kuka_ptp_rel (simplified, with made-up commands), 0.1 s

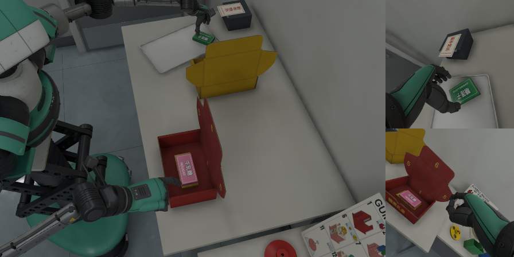R joints 85 103 -65 130 91 -49 12, 447 -319 1030, 19 7 -98, 92 33 20, 0, tips 32 78 95, 29 110 121, 5 40 64, -10 37 59, -22 38 55. L joints 78 53 -70 56 45 -67 66, 639 545 848, 1 0 -100, -55 -84 -1, 70, tips 15 -4 124, 21 -89 125, 4 -89 125, -13 -90 121, -27 -88 109. Torso joints 219. Base. Camera 514 -631 1842, 4 54 -84, 100 -7 0

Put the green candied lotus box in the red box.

R: PTP_REL {A1 0.03, A2 0.14, A3 0.00, A4 0.09, A5 0.07, A6 0.04, A7 -0.04}
L: PTP_REL {A1 -1.14, A2 -0.57, A3 0.00, A4 -0.91, A5 -0.40, A6 1.32, A7 0.54}
L: GRIP(63.5)
L: SET_thumb({thumb_x 0.0, thumb_y -3.0, thumb_z 0.0})
L: SET_index({index_x 0.0, index_y 1.0, index_z 0.0})
L: SET_middle({middle_x 0.0, middle_y -1.0, middle_z 0.0})
